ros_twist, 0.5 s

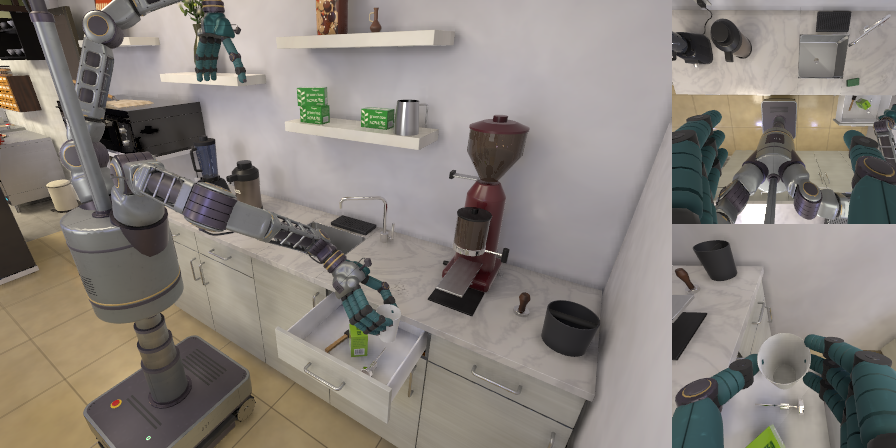R 354 -1004 1001, 4 -80 -60, -100 -5 -1, 70, tips 0 -50 232, 37 46 234, 0 48 235, -37 47 235. L 548 -74 1728, 0 0 -100, 0 -100 0, 202, tips 0 120 232, 37 -117 234, 0 -117 234, -37 -117 234. Camera -509 -1427 1816, 73 53 -44, 58 -81 -2

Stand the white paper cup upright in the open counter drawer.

right_twist: {linear: {x: -0.015, y: -0.011, z: -0.252}, angular: {x: -0.01, y: 0.00, z: -0.04}}
right_gripper: {position: 0.067}
right_thumb: {thumb_x: 0.000, thumb_y: 0.000, thumb_z: 0.000}
right_index: {index_x: 0.000, index_y: 0.000, index_z: 0.000}
right_middle: {middle_x: 0.000, middle_y: 0.000, middle_z: 0.000}
right_ring: {ring_x: 0.000, ring_y: 0.000, ring_z: 0.000}
left_twist: {linear: {x: 0.000, y: 0.000, z: 0.000}, angular: {x: 0.00, y: 0.00, z: 0.00}}
left_gripper: {position: 0.202}
left_thumb: {thumb_x: 0.000, thumb_y: 0.000, thumb_z: 0.000}
left_index: {index_x: 0.000, index_y: 0.000, index_z: 0.000}
left_middle: {middle_x: 0.000, middle_y: 0.000, middle_z: 0.000}
left_ring: {ring_x: 0.000, ring_y: 0.000, ring_z: 0.000}
